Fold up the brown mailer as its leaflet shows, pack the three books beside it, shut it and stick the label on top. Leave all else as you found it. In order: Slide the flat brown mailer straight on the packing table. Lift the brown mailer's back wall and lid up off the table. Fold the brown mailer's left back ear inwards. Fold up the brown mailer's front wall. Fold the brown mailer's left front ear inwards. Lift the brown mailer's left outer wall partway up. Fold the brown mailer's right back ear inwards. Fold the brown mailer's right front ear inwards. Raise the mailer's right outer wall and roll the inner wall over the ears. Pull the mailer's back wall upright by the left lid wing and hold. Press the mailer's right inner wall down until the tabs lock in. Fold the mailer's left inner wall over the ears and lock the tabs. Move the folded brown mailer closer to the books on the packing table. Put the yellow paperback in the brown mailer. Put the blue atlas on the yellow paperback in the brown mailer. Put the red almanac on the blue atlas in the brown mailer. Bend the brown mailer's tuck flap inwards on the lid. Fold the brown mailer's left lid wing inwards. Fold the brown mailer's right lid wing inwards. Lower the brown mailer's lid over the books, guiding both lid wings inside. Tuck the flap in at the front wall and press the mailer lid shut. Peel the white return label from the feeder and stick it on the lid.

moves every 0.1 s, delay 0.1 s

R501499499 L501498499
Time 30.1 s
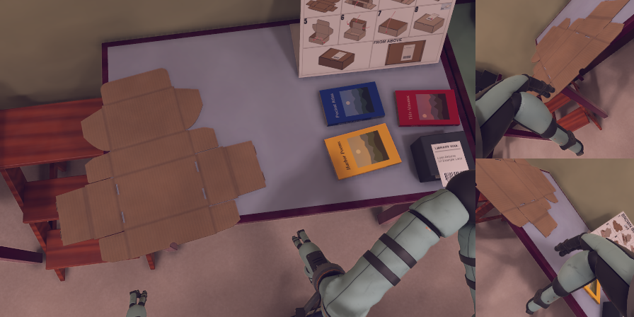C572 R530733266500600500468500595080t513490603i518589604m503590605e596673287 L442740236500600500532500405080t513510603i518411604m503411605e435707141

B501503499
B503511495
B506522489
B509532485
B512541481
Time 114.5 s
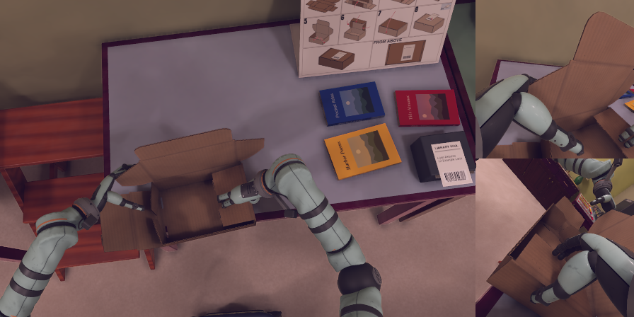C572 R493755303485599499402485485064t513501605i517576605m503579605e560740253 L434732307586550510513496401080t513510603i518411604m503411605e367730216

R503512500505497497500t500501500i500499500m501500500
R503509499504499497500t500507501i500495501m500499500
R504507500503500498500
R504505500t500507500i500494500m500497500
R504504499502500499500
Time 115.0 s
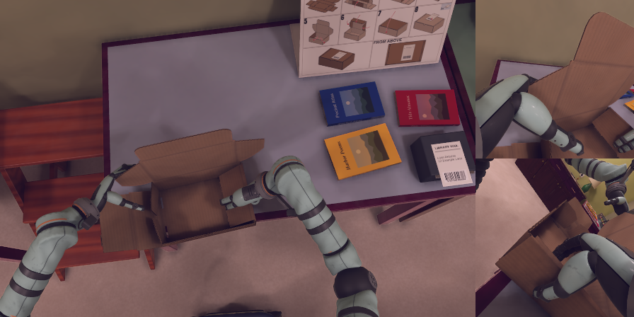C572 R494762304486599505403488477054t513507605i517572606m503576605e559742251 L434732307586550510513496401080t513510603i518411604m503411605e367730216

R504504500i500496500
R504503500502500500500t500504500i500494500m500496500
R504503499t500504500i500494500
R504502500502501500500t500504499i500494499m500496499
R504502500t500505499i500494499m500496499
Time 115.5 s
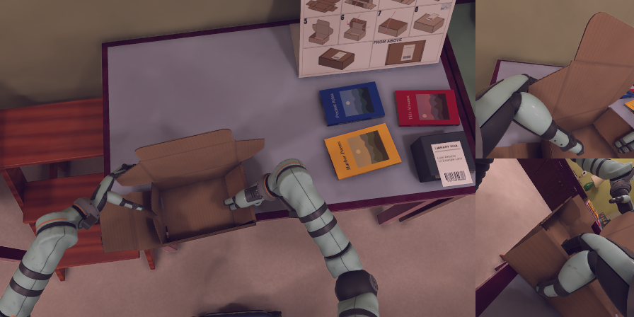C572 R495765304487599508403489477044t513513605i517567605m504571605e559743249 L434732307586550510513496401080t513510603i518411604m503411605e367730216

R504502499501500499500t500505499i500494500m500496500
R504501500502500499500t500506499i500494500m500496500
R504501500t501506499i500493499m500496500
R504501499501500500500t501507499i500492499m500495500
R504500499501500500500t501507499i500492499m500495500
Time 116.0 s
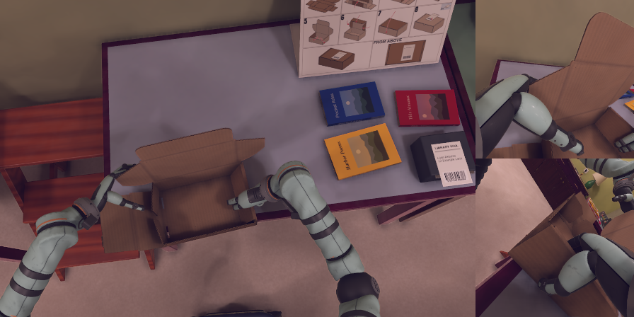C572 R497766304488599511403490477032t513519604i517561605m504565605e560744248 L435732307586550509513496401080t513510603i518411604m503411605e367730216

R503499500502500500500t500508499i500492499m500496500
R503499500t500509498i500492498m500496499
R504500499501500500500t500511498i500490498m500496499
Rt501512497i500489497m500496499
Rt501512497i500488497
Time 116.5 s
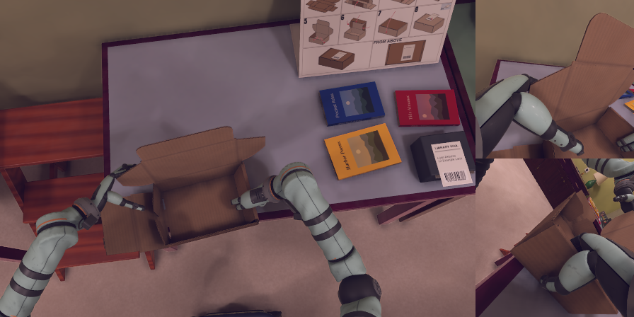C572 R499766305488598513403491477023t513523603i518558605m504560604e561745247 L435732307586550509513496401080t513510603i518411604m503411605e367730216

Rt502514496i499487497m500496499
Rt502515496i499487497
Rt502516495i499486496m500496499
Rt502518494i500485496m500495499
Rt502519494i500484496
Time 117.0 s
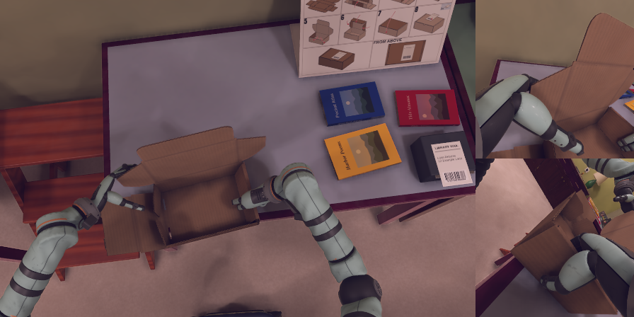C572 R499766305488598513403491477021t513523604i517557605m504558604e562745247 L435732307586550510513496401080t513510603i518411604m503411605e367730216

Rt502520493i500484495m500495499
Rt502521493i499483495m500495499
Rt503523492i499483494m500494498
hold
Rt503524491i499482494
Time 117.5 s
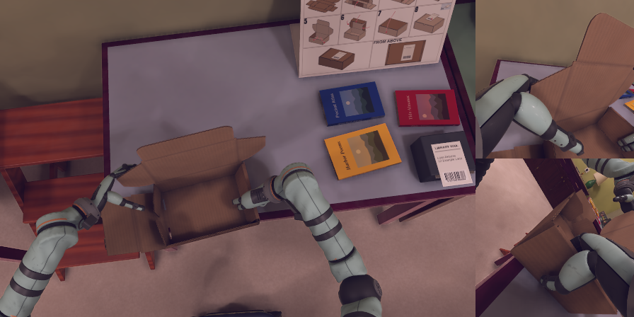C572 R499766305488598513403491477020t513524604i518556605m503557604e562745247 L435732307586550510513496401080t513510603i518411604m503411605e367730216

Rt503525490i499482493m500494498
hold
Rt504526489i500481493m500494498
Rt504528488i501479492m501492497
R500499499
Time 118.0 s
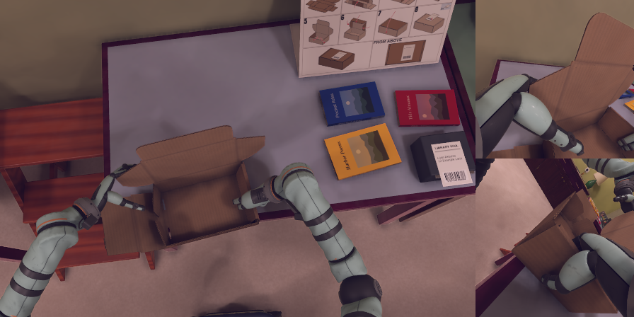C572 R499766305488598513403491477017t512525603i516554605m503555604e562745247 L435732307586550509513496401080t513510603i518411604m503411605e367730216

Rt504529487i499479492m500492498
Rt503529486i495480492m500493498
R499498499m500494498
Rt501526487i493482492
R500498499i494482491
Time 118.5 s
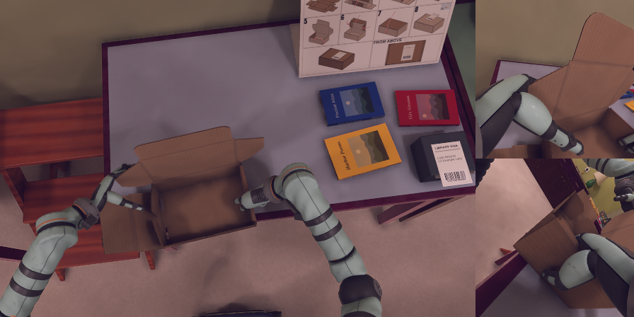C572 R499767305488598513403491478004t515531602i522547604m504549602e562745247 L434732307586550510513496401080t513510603i518411604m503411605e367730216

Rt502526486
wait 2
R500500499
R500501499
R500502499
R500503499
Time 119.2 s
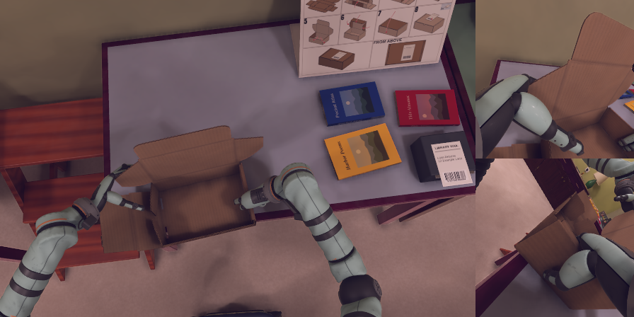C572 R499767305488598513403491477003t513532603i518547604m504549603e561745247 L434732307586550510513496401080t513510603i518411604m503411605e367730216

R500505499
R500506499
R500507499
R500508499
R500509500
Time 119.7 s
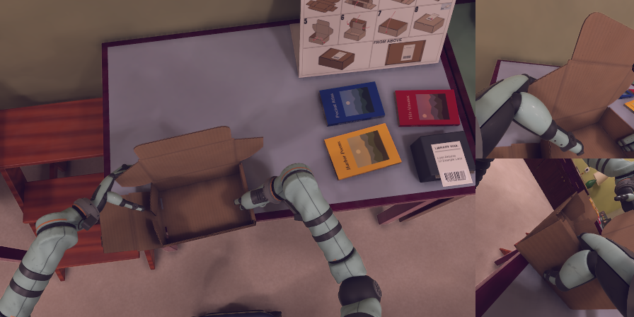C572 R499767305488598513403491477003t513532602i518547604m504549602e561745247 L435732307586550510513496401080t513510603i518411604m503411605e367730216

R500509500 Li500499499
hold
Li500498499
hold
hold
R500509499t503518493i499488495m500496499 Li500496499
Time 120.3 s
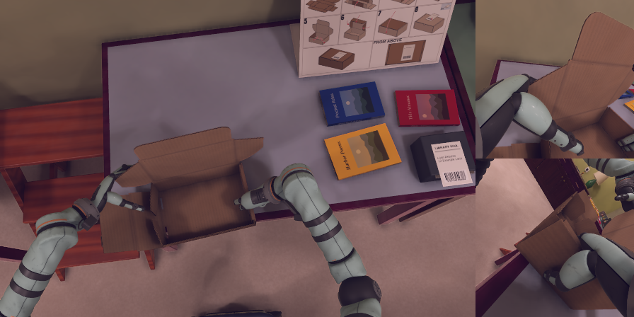C572 R499767305488598513403491477003t512532602i518547604m504549602e561745247 L435732307586550510513496401080t513510603i518413605m503411605e367730216

R500510499t501504499i500497499m500499500 Li500496498
R500510500t500499500i500501500m500501500 Li500497499
R501508500t500499499i500502500m500502500 Li501500500
R502507500t500500499i500503500m500503500 Li500501501
R502507500i500502500m500501500
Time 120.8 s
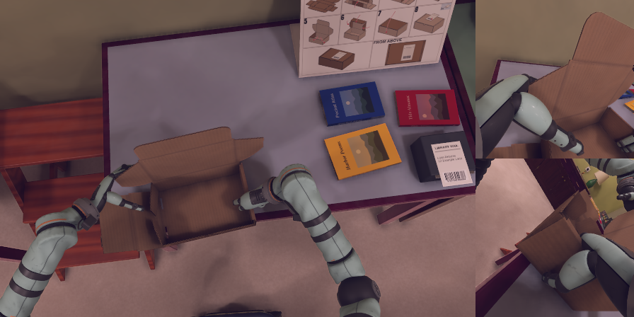C572 R499768304488598513403491477008t512528603i518548604m504549602e561745247 L434732307586550510513496401080t513510603i518409604m503411605e367730216

Rm500499500
R502507500
Rt501502499
Rt501503499
Rt501500501i499502501m500504503
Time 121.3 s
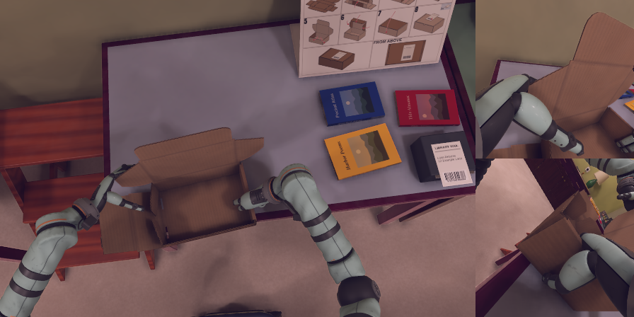C572 R499769305488598513403491477009t512528602i518550604m504549602e561745247 L434732307586550510513496401080t513510603i518412605m503411605e367730216

R502505499t501496502i499499501m500500503
R502504499i500498501
R501502500t500497501i500496500m500496500
R502500500501500500500i500495500m500495500
Ri500495500m500495500
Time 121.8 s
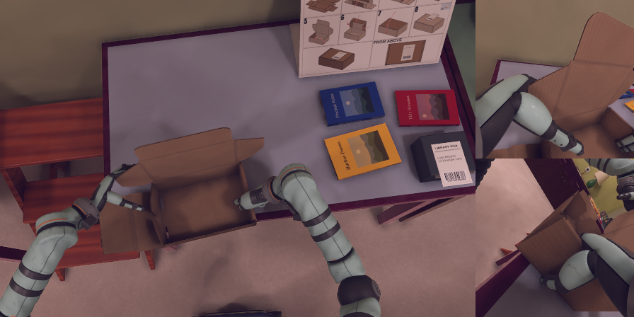C572 R499768305488599513403491477012t513524604i518548605m504549605e561745247 L434732307586550510513496401080t513510603i518412605m503411605e367730216

Rt500502500i500499500m500499500
Rt501515496i499491496m500496497
Rt503527489i499484491m500493495
Rt504531485i498480489m500490494
R501500499
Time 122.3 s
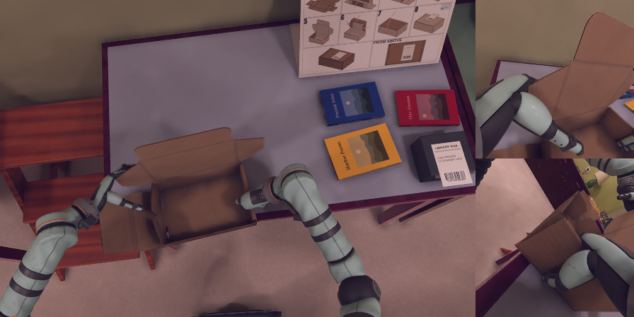C572 R499769305488598513403491477004t513529603i515545604m503546604e561745247 L434732307586550510513496401080t513510603i518412605m503411605e367730216

Ri501480489m501490495
Rt504529485
hold
hold
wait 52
L479496494500496501500t500492501i500505501m500505500
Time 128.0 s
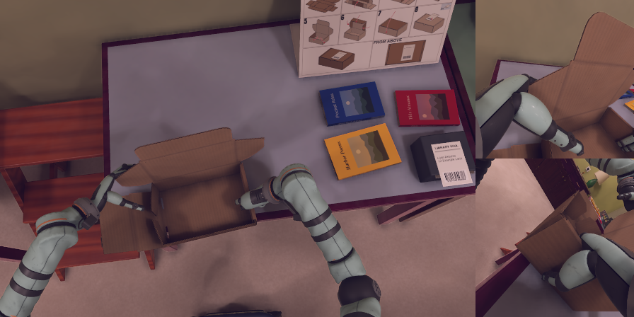C572 R499768305488598513403492477003t513529603i518545604m504545604e561745247 L434732307586550510513496401080t513510603i518412605m503411605e367730216

L458495488500492503500i500505501
L456495485501493504500t500493501i500504500m500505500
L463496485504496504500i500500499m500505500
L475498484508502506500i500498498e495501476
L486500483512507509500i500496498
